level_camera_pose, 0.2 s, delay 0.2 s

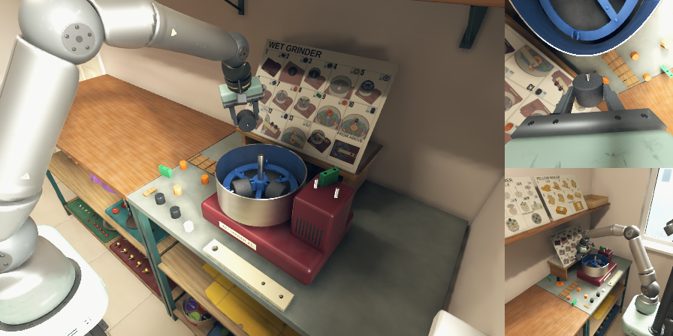R -20 404 782, 12 95 29, -97 17 -18, 53. Base. Camera 1494, 0 60 80, 100 0 0
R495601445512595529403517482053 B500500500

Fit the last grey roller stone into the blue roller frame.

R506611423506597522400504507043
